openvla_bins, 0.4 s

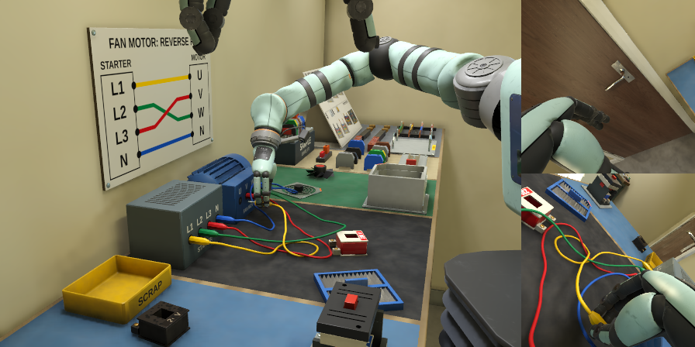R 9 58 1033, 1 96 27, -28 26 -92, 7, tips 12 28 105, 20 49 105, 6 48 105. L 15 -81 280, 1 96 27, 100 -1 2, 80, tips 13 6 104, 18 -86 105, 3 -86 105. Base. Camera 391, -1 -96 -27

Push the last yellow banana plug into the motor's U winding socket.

119 127 131 128 127 129 0 128 128 128 128 128 128 128 128 128 128 128 128 128 128 128 252 128 128 128 128 128 128 128 128 128 128 128 128
